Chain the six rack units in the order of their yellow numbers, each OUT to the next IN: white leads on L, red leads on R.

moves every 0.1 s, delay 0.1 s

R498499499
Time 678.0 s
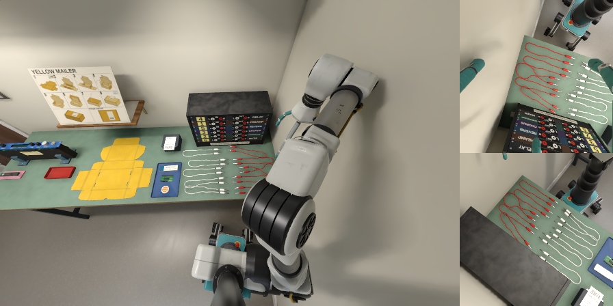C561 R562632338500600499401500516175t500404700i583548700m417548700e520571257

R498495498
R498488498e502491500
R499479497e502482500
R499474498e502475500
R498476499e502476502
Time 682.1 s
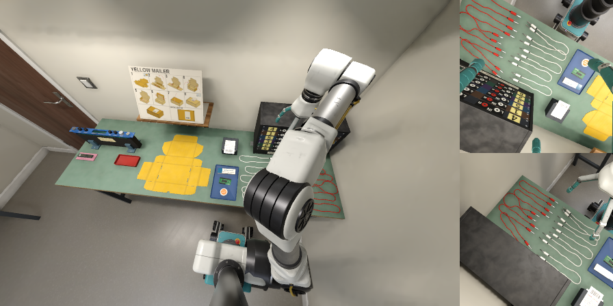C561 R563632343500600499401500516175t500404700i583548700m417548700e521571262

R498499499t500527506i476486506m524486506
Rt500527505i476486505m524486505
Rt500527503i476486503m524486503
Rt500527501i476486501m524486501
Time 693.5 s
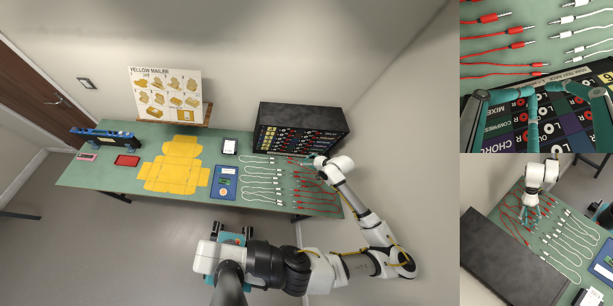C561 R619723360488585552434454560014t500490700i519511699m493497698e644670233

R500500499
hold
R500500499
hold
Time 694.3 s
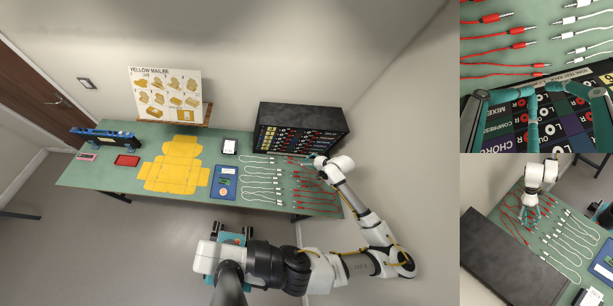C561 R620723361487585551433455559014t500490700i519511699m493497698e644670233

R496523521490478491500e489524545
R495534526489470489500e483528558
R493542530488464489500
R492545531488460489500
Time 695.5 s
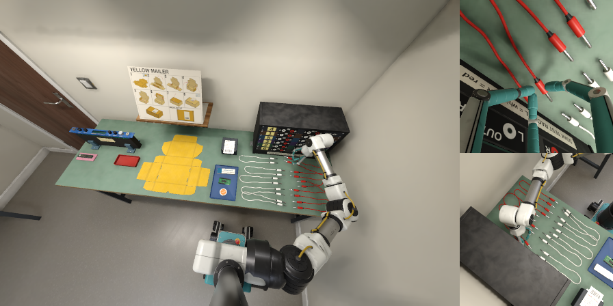C561 R617750377479597510403481485014t500490700i519511699m493497698e626685277

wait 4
R498498499
hold
hold
R501503498
R503509498500499500500
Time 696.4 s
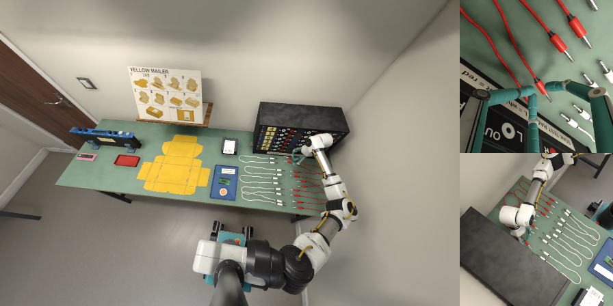C561 R616750377480597509403481483014t500490700i519511699m493497698e626685278

R505516498
R505519498
R504518498
R502515498
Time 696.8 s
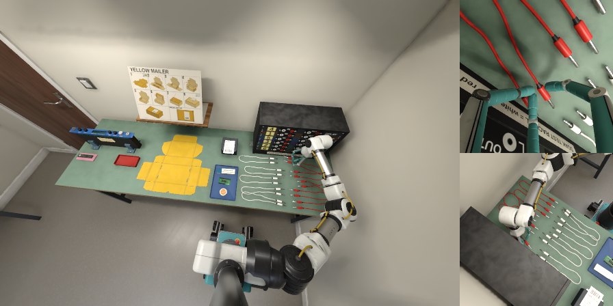C561 R618754377479597509403481483014t500490700i519511699m493497698e625687278

hold
hold
Rt500501500
R499501499t500502500
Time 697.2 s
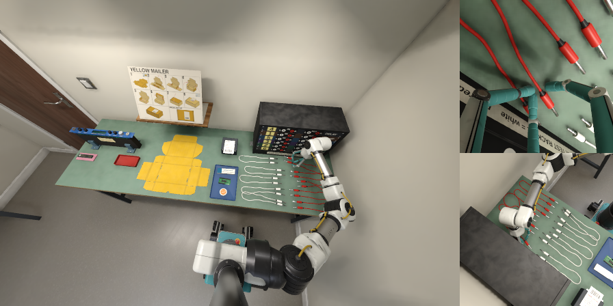C561 R619758377479597509403481482013t500491699i519511699m493497698e625688278

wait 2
R498501498t500505500i496498500m505504501
hold
R497501497500499500500t500505500
Rt500504500i496498501
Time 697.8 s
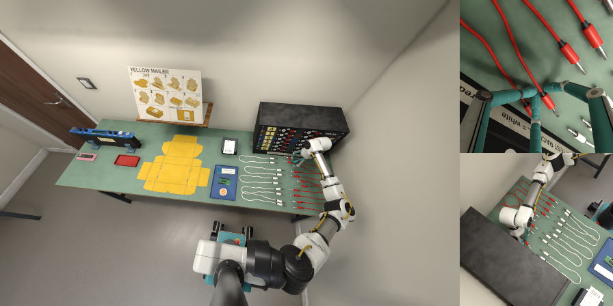C561 R619758377480597509403482482008t500494700i516509699m494502700e625688278

Ri496498500
Ri496498500
Ri495497499m504498499
Rt500506499i495497500m507497499
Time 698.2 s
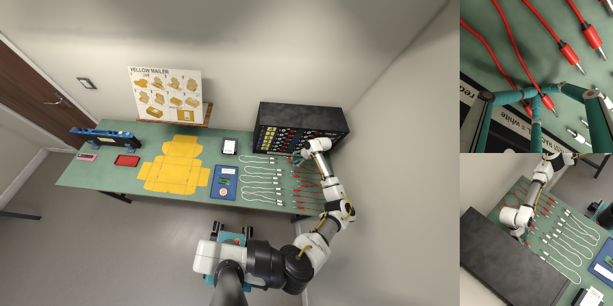C561 R619758377480597510403482482005t500496700i513507700m494503700e625688277

Ri500499500
Rm507496498
R497501498500501500500t500509496i490494496m512493494
R497497497500505499500t500518492i478487490m523487488
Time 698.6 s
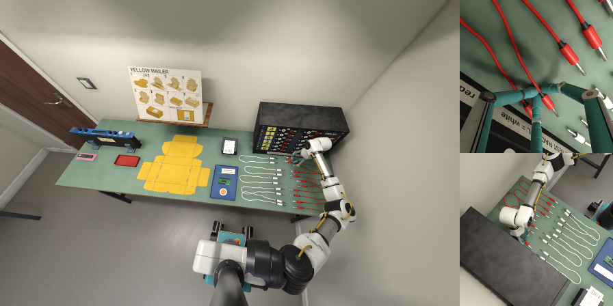C561 R619758377480597510403482482004t500496701i513507700m494503701e625688277

R495493496500510498500t500526487i468481484m533481481
R491487494500517495500t500526487i468481483m534480480
R485482491501523493500i469481484
R476480485502531491500
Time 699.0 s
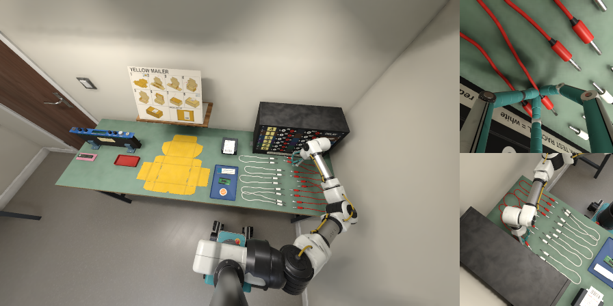C561 R618756376484598512401485493000t500498699i509507699m495503701e626688275

R467480480504536490500e511502479
R460480476506541489500e509504481
R457482473507544488500
R458482472510545487500
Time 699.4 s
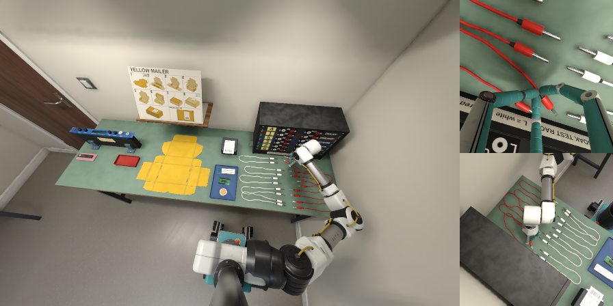C561 R609750370502598519405496531000t500498699i509507699m495503701e630689269

R461482475511545486500
R465480487513543485500
R469479499513540484500t500523490i473483487m531483483
R471481511512535485500t500517493i479487491m524486488e467507545
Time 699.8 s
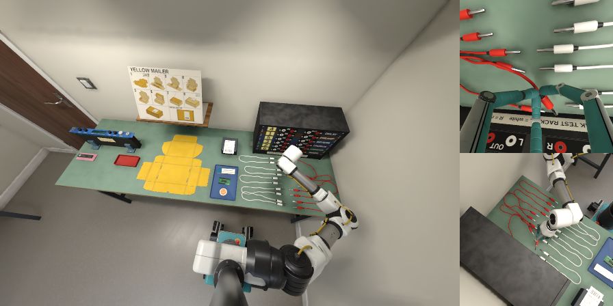C561 R599745364527593523430503571000t500498699i509507699m495503701e628693270

R473483517510529486500t500512496i486490495m518490492e469494548
R480486518508523488500t500508498i491494497m512493495e475484542
R486491516506517490500t500508497e481483533
R493495510504510493500t500509496i490493496m514493494e489488519
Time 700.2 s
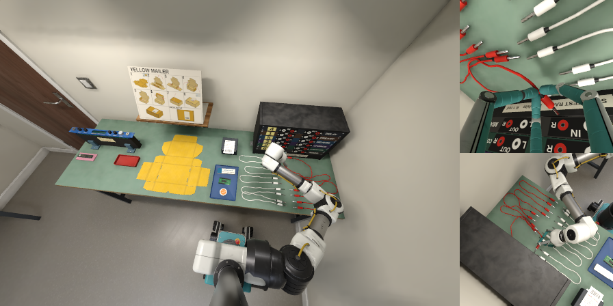C561 R594740369548585521456503590001t500497700i510507700m495503701e618694284

Rt500511496i488492495m515492493e496493509
Rt500512495i486492494m517491492
Rt500513495i485491494m518490492
hold
